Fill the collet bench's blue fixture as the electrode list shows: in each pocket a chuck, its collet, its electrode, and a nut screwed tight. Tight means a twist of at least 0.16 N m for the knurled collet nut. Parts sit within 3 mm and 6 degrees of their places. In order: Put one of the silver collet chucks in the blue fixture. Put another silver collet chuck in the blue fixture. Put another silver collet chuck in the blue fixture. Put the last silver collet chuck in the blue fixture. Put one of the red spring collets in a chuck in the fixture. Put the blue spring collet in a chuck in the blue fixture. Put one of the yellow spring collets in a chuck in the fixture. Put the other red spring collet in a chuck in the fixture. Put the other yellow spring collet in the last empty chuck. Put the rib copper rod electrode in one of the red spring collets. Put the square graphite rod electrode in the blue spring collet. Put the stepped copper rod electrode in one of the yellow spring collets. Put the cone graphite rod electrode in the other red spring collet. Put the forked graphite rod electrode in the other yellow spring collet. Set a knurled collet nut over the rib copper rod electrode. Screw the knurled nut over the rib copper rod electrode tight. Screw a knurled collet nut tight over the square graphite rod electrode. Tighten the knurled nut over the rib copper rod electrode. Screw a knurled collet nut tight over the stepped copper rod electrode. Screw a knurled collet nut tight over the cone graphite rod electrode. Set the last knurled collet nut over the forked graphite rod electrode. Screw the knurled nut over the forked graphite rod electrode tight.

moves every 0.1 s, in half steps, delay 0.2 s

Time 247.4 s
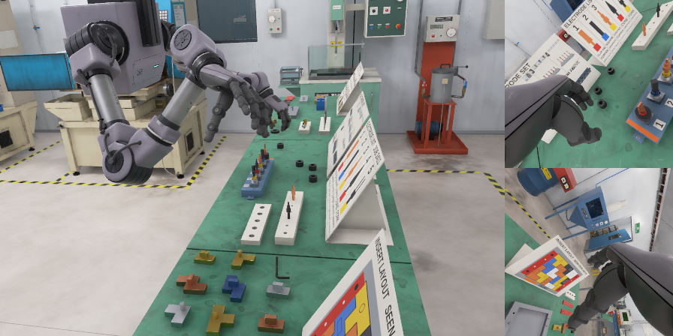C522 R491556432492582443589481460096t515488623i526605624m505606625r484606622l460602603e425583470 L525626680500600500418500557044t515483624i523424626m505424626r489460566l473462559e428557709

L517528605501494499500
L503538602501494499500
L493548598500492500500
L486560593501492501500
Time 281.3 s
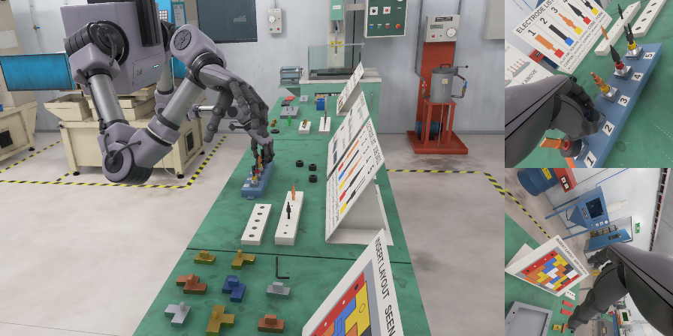C522 R491556432492582443589481460096t515488623i526605624m505606625r484606622l460602603e425583470 L503651643500600501435499576025t516470624i522431625m505430625r489459564l473462558e412594678

L503496500497562500500t500496499i500502499m500501499r500500501l500500501
L500498500499516501500t501500500i500499500m500499500
L500498500499460501500t500501500i500499500
L500498500500416500500i500499500m500499500
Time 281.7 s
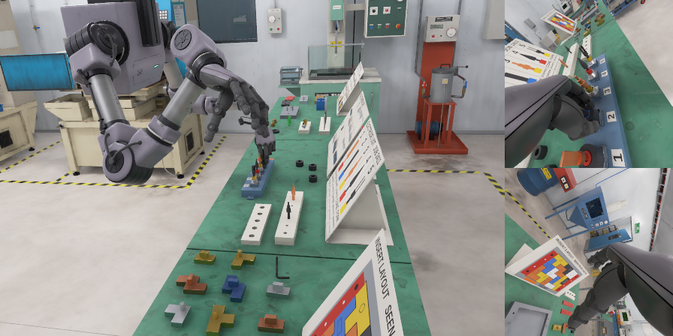C522 R492556432492582443589481460096t515488623i526605624m505606625r484606622l460602603e425583470 L503651643501600501486500599026t516471624i522431625m505430625r489460562l473463557e423593678

L497500500500398500500t500501500i500499500m500499500
L499500496500394500500t500502500i500498500m500497500
L500500497501396499500t500503500i500498500
L500500497500396497500t499499500i500503499m500502500r500501502l500500502
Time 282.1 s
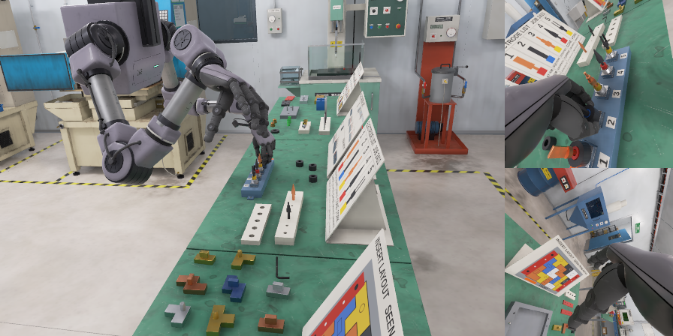C522 R491556432492582443590481460096t515488623i526605624m505606625r484606622l460602603e424583470 L503651643499600500433499574030t516473624i523428626m505428625r489459564l473462558e408595675

L499500499500412497500t499496500i499506499m500505500
L501498499501440499500r500500502
L501498501503488500500t500496500i500499500m500505500
L500500503503534500500t501495498i500501499m500502499l500500499
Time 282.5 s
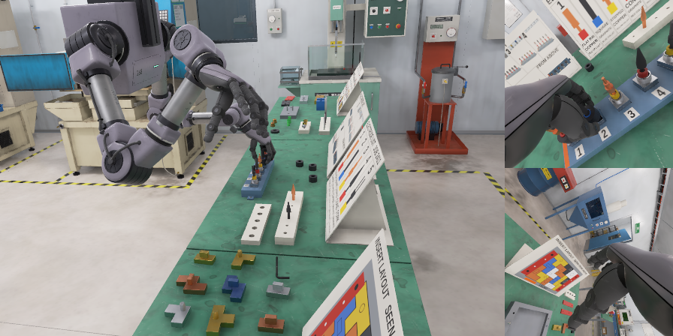C522 R491556432492582443589481460096t515488623i526605624m505606625r484606622l460602603e424583470 L503651643500600499401500516028t515472624i523430625m505429625r489460565l473463559e399601656

L499500504501574499500t502488496i500505499m500504498r500500497l500500498
L500500503500598500500t501483494i499509498m500507497l500500497
L501500501500606500500
L501500501499606501500t500486496r500500497l500500498
